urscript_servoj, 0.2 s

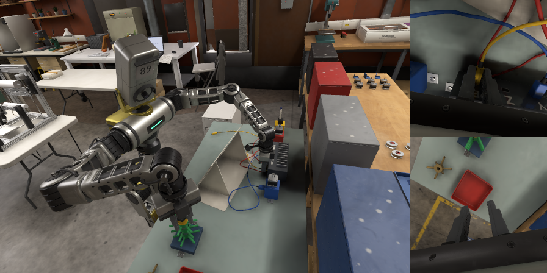R joints 121 54 -104 83 107 -103 62, 468 -331 1197, 1 0 -100, 54 84 0, 30. L joints 93 34 -118 73 101 -67 46, 530 238 923, -1 0 -100, -19 98 0, 12. Torso joints 484. Base. Camera 740 -583 1719, -45 69 -57, 87 49 -10
servoj([2.1117, 0.9405, -1.8103, 1.4573, 1.8602, -1.8022, 1.0851]) # right
rq_move(186) # right
servoj([1.6268, 0.6019, -2.0513, 1.2693, 1.7694, -1.1677, 0.8024]) # left
rq_move(226) # left
set_torso([0.484])
set_base([0.000, 0.000, 0.0000])

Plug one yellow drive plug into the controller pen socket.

servoj([2.1088, 0.9350, -1.8110, 1.4496, 1.8602, -1.8015, 1.0826]) # right
servoj([1.6175, 0.5934, -2.0454, 1.2367, 1.7579, -1.1497, 0.7864]) # left
rq_move(255) # left
set_base([0.000, 0.000, -0.0001])
